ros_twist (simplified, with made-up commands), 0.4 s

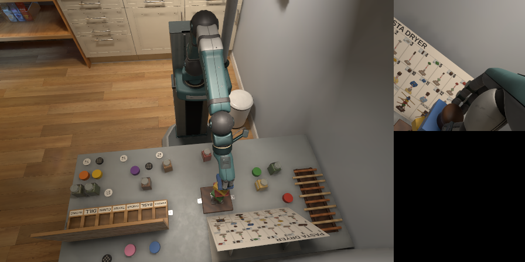R 661 47 351, 1 8 -100, 100 -6 0, 27, tips 15 23 124, 21 66 125, 3 64 125. Base. Camera 896 -115 1115, -50 9 -86, 11 99 3

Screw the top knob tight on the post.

twist: {linear: {x: 0.002, y: 0.000, z: 0.005}, angular: {x: -0.01, y: 0.00, z: 0.01}}
gripper: {position: 0.000}
thumb: {thumb_x: -0.012, thumb_y: -0.006, thumb_z: 0.005}
index: {index_x: 0.000, index_y: 0.000, index_z: 0.000}
middle: {middle_x: 0.000, middle_y: 0.000, middle_z: 0.000}
cmd_vel: {linear: {x: 0.000, y: 0.000}, angular: {z: 0.005}}
